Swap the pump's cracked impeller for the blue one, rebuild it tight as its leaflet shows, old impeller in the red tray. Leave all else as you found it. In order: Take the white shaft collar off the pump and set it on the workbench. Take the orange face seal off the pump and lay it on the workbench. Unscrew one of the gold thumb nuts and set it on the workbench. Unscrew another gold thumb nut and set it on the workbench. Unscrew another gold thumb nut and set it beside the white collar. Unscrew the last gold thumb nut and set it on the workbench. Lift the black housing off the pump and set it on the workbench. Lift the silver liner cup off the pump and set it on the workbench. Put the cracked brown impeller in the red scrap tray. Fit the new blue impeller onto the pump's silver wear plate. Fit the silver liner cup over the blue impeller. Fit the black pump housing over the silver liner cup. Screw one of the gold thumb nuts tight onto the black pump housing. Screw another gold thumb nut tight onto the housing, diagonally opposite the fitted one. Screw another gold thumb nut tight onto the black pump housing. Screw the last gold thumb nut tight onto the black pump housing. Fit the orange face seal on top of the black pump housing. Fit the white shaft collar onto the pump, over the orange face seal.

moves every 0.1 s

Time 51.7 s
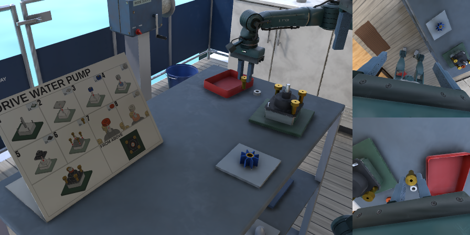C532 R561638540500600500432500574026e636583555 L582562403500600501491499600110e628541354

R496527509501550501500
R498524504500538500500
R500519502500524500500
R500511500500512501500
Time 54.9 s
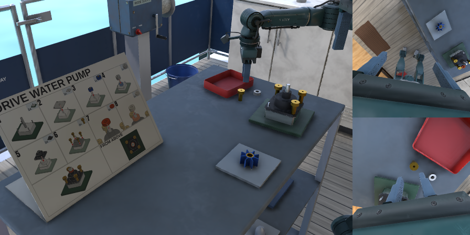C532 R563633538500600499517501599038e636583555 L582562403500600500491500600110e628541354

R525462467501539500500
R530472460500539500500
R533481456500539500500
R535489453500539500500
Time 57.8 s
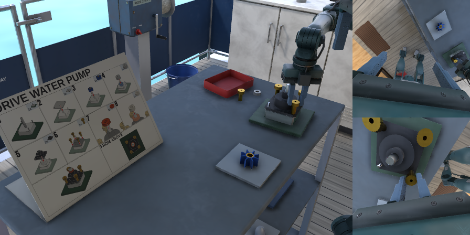C532 R596637495499600499600501496026e639585558 L582562403500600501491499600110e628540354

R500500500500451499500
R500500500500441499500
R500500500500440499500e499496500
R500500500500441499500
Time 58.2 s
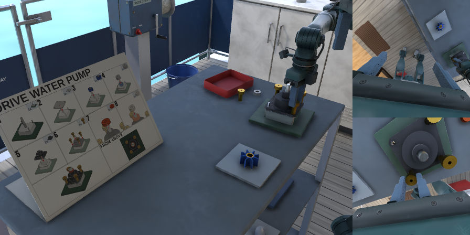C532 R596637495499600499567501575026e639584558 L582562403500600500491500600110e628541354

R501500500500441500500
R501500500500440500500
R501500500500440500500
R501500500500440500500
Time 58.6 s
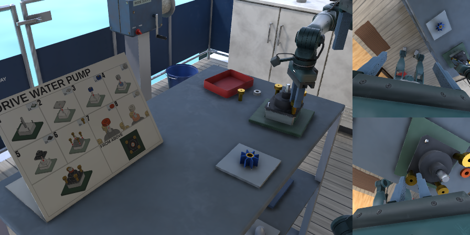C532 R596637495499600499484501599026e639584558 L582562403500600501491499600110e628541354

R501500500501441500500e499496500
R501500500501440500500
R500500501501440499500
R500500501501441499500
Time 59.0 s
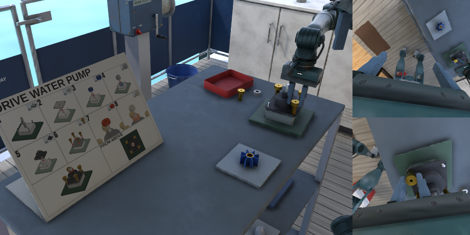C532 R596637495500600500413500549026e639583557 L582562403500600500491500600110e628541354

R500500501500441500500
R500500501500440500500
R500500501500440500500
R500500501500440500500e501496501
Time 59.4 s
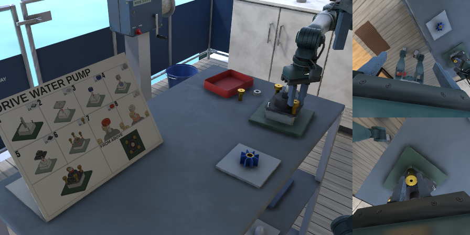C532 R596637495499600500407499463026e639584557 L582562403500600501491499600110e628541354

R500500501500441499500
R500500501500441499500
R500500501500440500500
R500500501501440500500
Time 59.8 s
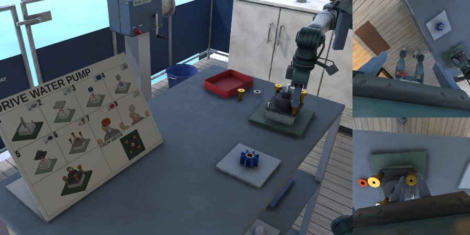C532 R596637495499600499471499404026e639583558 L582562403500600501491499600110e628541354

R500500501501440500500
R500500500501441500500e500497501
R500500500501445500500
R500500500501465500500
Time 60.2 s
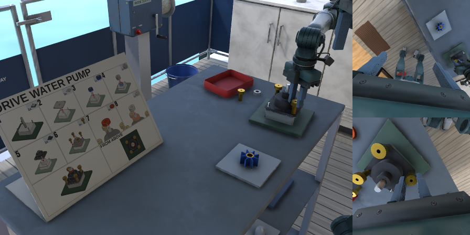C532 R596637495499600499550500414026e639583558 L582562403500600500491500600110e628541354

R500500500501487500500
hold
hold
R500500500500525500512
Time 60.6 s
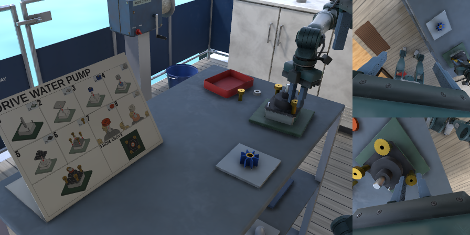C532 R596637495499600499551500414026e639583558 L582562403500600500491500600110e628541354

R500500500500550500500
R500500500500559500500
R500500500500559500500e500499500
R500500500501559500500
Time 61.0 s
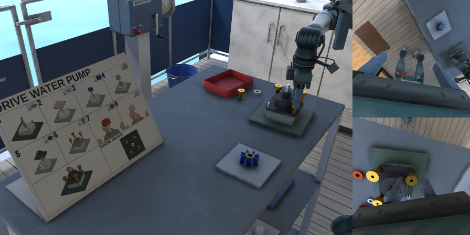C532 R596637495499600500466499406038e639583558 L582561403500600501491499600110e628541354

R500500500501560500500
R500500500500560500500
R500499501500560501500e502498502
R500500501500560501500
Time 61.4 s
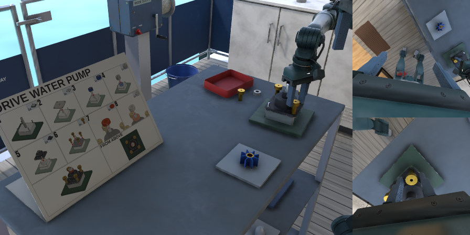C532 R596637496499600500405499468038e639583557 L582562403500600500491500600110e628541354

R500500500500560501500
R500500499500559500500
R500500499500560500500
R500500500500560500500e499498499
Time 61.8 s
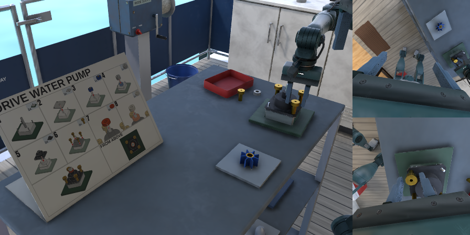C532 R596637495500600500416500554038e639584557 L582562403500600501491499600110e628541354

R500500501500559500500
R500500500500559501500
R500500500500560501500
R500500500500560500500
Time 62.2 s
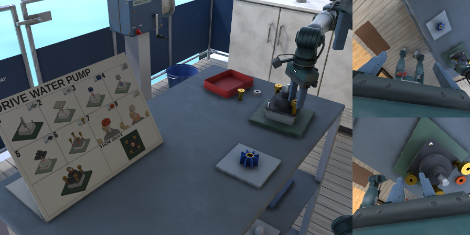C532 R596637495499600499489500599038e639584558 L582562403500600500491500600110e628540354

R500500500500559500500
R500500500500560500500e499498499
R500500500500559500500
R500500500500560500500
